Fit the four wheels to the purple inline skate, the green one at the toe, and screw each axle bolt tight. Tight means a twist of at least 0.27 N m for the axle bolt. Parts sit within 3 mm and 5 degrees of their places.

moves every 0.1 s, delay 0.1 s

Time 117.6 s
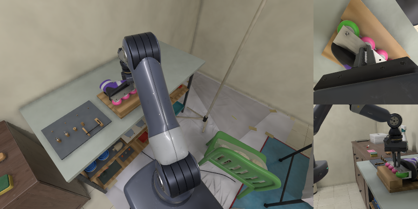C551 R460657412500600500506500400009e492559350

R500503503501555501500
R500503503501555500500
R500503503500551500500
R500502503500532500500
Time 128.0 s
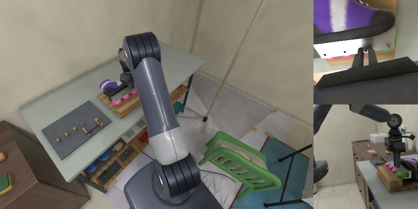C551 R461658412500600501540500592015e493559350

R500502502499444500500
R500502502500444499500
R499502502500444499500
R499501502500444500500
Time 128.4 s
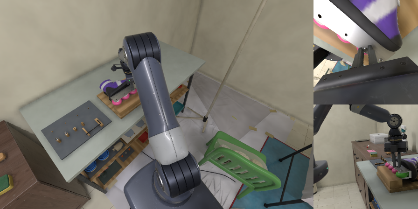C551 R461658412500600500459500591015e492559350

R500502502499444500500
R500502502499444500500
R500502502500456500500
R500502501500479500500
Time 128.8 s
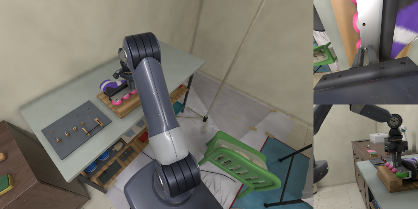C551 R460658412500600500405500533015e493559350

hold
hold
R500501503500500500485
hold
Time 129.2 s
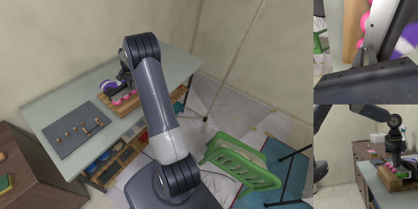C551 R460658412500600500403500522014e493559350

R500502502
hold
R500502502500513500500
R500502502500535500500
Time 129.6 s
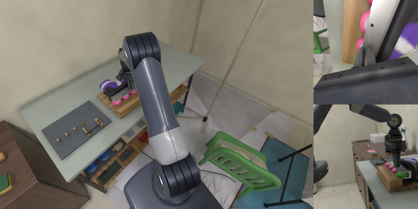C551 R461658412500600500403500524009e493559350

R500502502500550500500
R500502502500555500500
R500502502500556500500
R500502502500556500500
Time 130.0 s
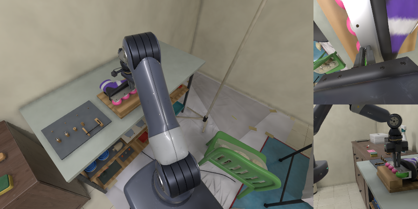C551 R461658412500600500445500583009e493559350

R500502502500555501500
R500502502500556501500
R500502502500556500500
R500502502500556500500
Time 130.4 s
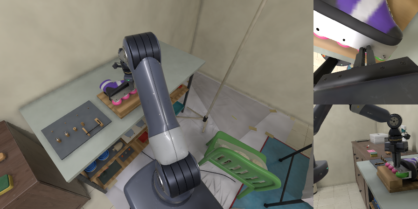C551 R461658412500600500524500597009e493559350

R500502502500556500500
R500502502500556500500
R500502502500556500500
R500502502500556500500
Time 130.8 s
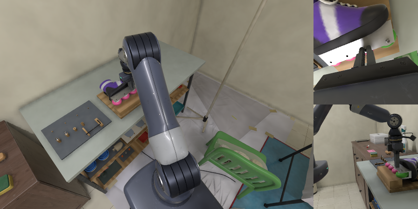C551 R461658412500600500588500547009e493559350

R500502502500556500500
R500502502500556500500
R500502502501556500500
R500502502501556500500
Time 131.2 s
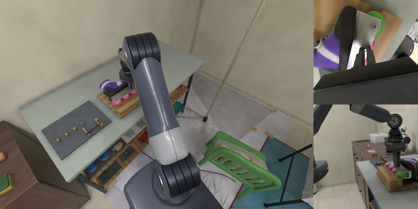C551 R461658412500600500594500466009e493559350

R500502502500555501500
R500502502500555501500
R500502502500556500500
R500502502500557500500
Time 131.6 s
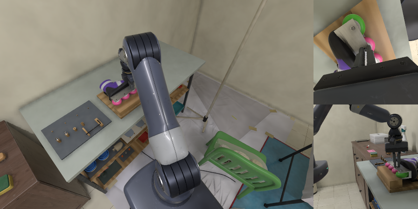C551 R461658412500600500538500408009e493559350

R500502502500556500500
R500502502500556500500
R500502502500556500500
R500502502500555500500
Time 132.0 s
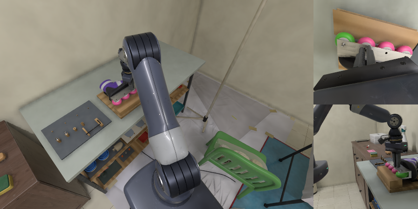C551 R461658412500600500456500410009e493559350

R500502502501543500500
R500502502500522500500
hold
R500502502500500500500
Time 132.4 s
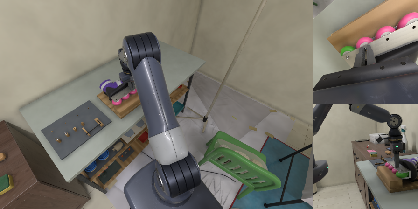C551 R461658412500600500419500442009e493559350

hold
hold
R500502502500500500514
R500502502500500500507
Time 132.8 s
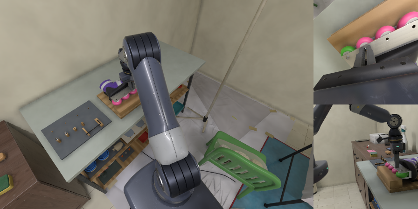C551 R461658412500600500419500442013e493559350

hold
hold
hold
hold
R499502502500487500500
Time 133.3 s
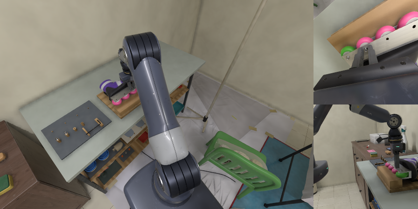C551 R461658412500600500419500442016e493559350

R499502502500465500500
R500502502499450499500
R500501502499445499500
R500502502499444500500
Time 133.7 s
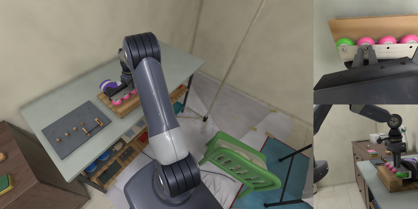C551 R461658412500600500470500405016e493559350

R500502502500444500500
R500502502500444500500
R499502501499444500500
R500502502499444499500
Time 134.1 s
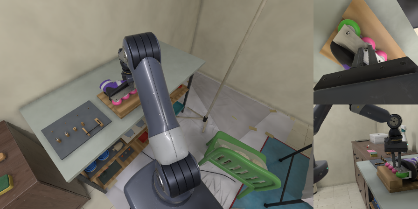C551 R460658412500600500552500414016e493559350

R500502502500445499500
R500502502500444500500
R500502502499444500500
R500501502499444500500
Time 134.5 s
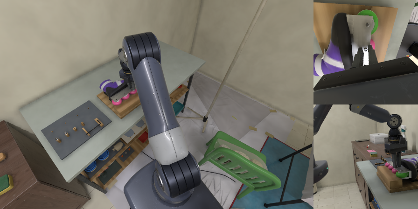C551 R461658412500600500598500480016e493559350

R499502502500444500500
R500502502500444500500
R500502502499443499500
R500501502499444499500
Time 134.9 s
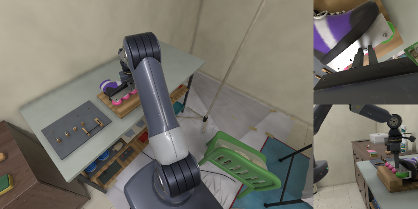C551 R461658412500600500580500559016e493559350

R499502502500444500500
R500502502500444500500
R500502502500444499500
R500502502500444499500
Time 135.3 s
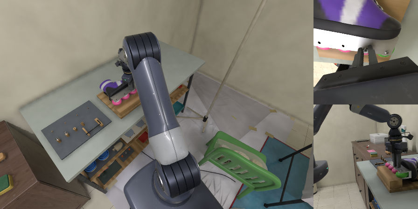C551 R461658412500600500510500599016e493559350

R500502501499444500500
R500502502499444500500
R500502502500444500500
R499502502500443500500
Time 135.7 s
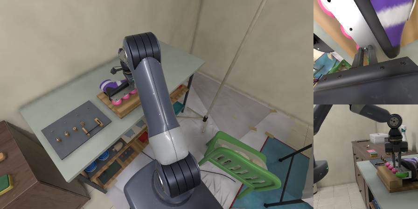C551 R461658412500600500432500574016e493559350

R499501502500445499500
R500502502500457499500
R500502502500479500500
hold
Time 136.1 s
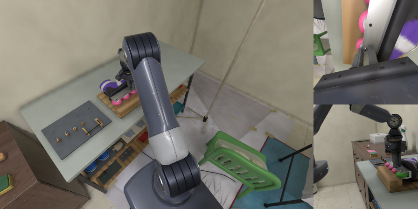C551 R461658412500600501403500523016e493559350

hold
R500502502499500500485
hold
R500502502500500500500
hold
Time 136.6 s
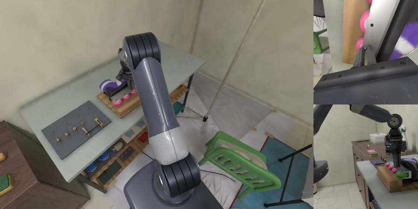C551 R461658412500600500403500522009e493559350

hold
hold
R499502502500513500500
R499502502500535500500
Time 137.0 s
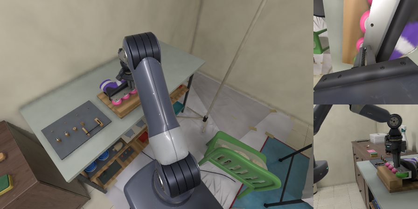C551 R461658412500600500404500529009e493559350

R499502502500550500500
R499502502500555501500
R499502502500556501500
R499502502500556501500
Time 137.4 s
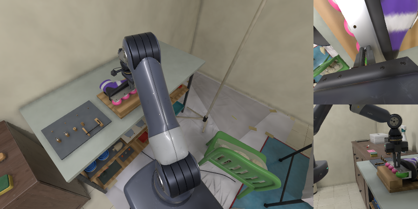C551 R461658412500600500453500588009e493559350

R499502502500556500500
R499502502500556500500
R499502502500556501500
R499502502501556501500
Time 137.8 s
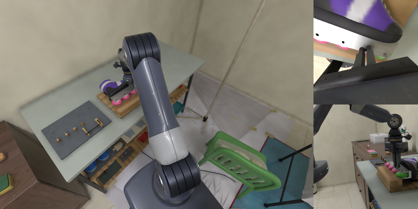C551 R461658412500600500534500594009e492559350

R499502502501556501500
R499502502500556501500
R499502502500556501500
R499502502500556500500
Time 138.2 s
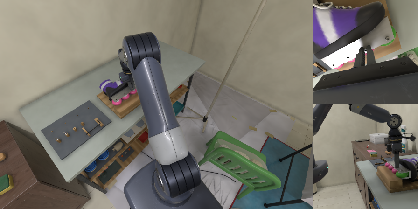C551 R461658412500600500592500538009e492559350

R499502502500556501500
R499502502500556501500
R500502503500556501500
R500502503500556501500
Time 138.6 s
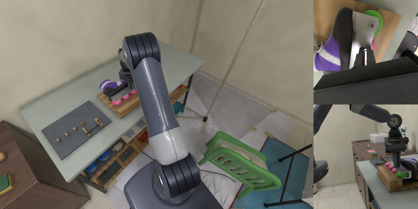C551 R460658412500600500590500457009e492559350

R500502502500556500500
R500502502500556500500
R500502502501556500500
R500502502501556500500
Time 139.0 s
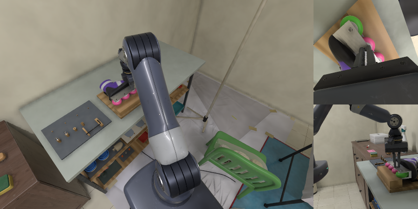C551 R461658412500600500528500404009e493559350

R500502502500556500500
R500502502500555501500
R500502502500556501500
R500502502500556500500
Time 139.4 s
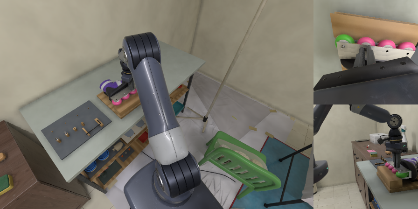C551 R461658412499600500448500414009e493559350

R500502502500544500500
R500502502500521500500
hold
hold
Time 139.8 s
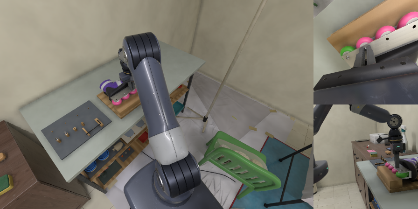C551 R461658412500600500419500441009e493559350

R500502502500500500515
R500502502500500500507
hold
hold
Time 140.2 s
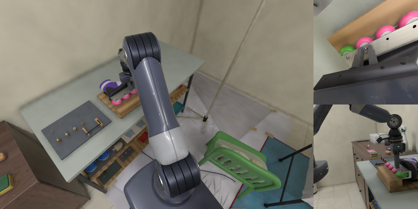C551 R461658412500600501419500441016e493559350

R500501502500496500500
R500501502499477500500
R499502502499456499500
R499503502500446499500
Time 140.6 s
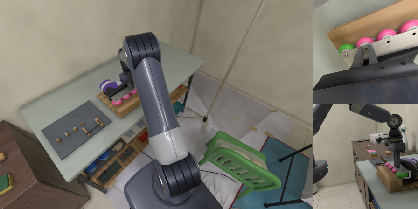C551 R461658412500600500443500418016e493560350

R500502501500445500500
R500501501499444500500
R500502502499444500500
R500502502500444500500
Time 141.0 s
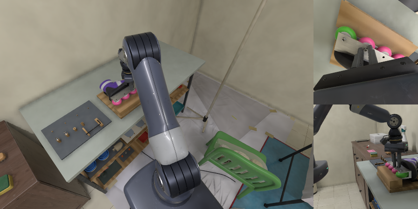C551 R460658412500600500522500402016e492559350

R500502502500444500500
R500502502499444499500
R500502502499444499500
R499502502500444500500
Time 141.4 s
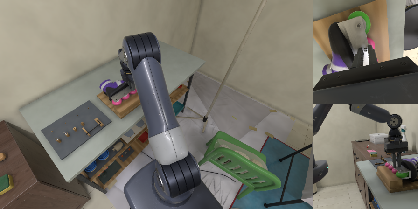C551 R461658412500600500587500451016e492559350

R499502502500444500500
R500502502499444500500
R500501502499445499500
R500502502500444499500
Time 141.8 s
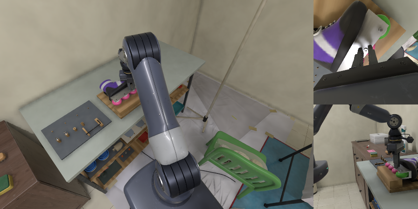C551 R461658412500600500595500532016e493559350

R500502502500444500500
R500502502499444500500
R500501502499445499500
R499502502500444499500
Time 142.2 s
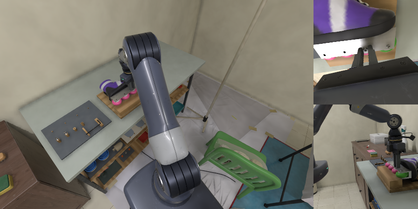C551 R461658412500600500540500592016e492559350

R500502502500445500500
R500502502499444500500
R500502502499444500500
R500502502500445500500
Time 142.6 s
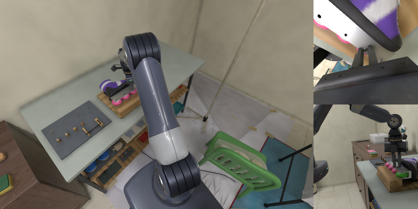C551 R460658412500600500459500591016e493560350

R500502501500444500500
R500502502500443499500
R500502502500448499500
R499502502500468500500
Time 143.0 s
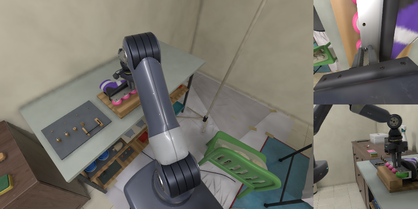C551 R461658412500600500406500533016e493559350

R499501502500488500500
hold
R500502502499500500485
hold
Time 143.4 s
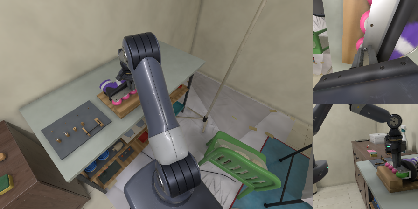C551 R460658412500600500403500522012e492559350

hold
hold
R500502502500504500500
R500502502500523500500
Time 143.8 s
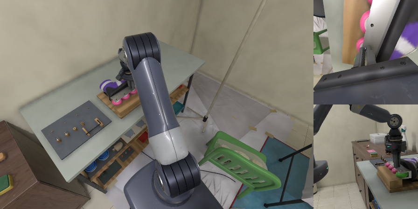C551 R461658412500600500403500525009e492559350

R500502502500544500500
R500502502500554500500
R500502502501556500500
R500502502501556500500
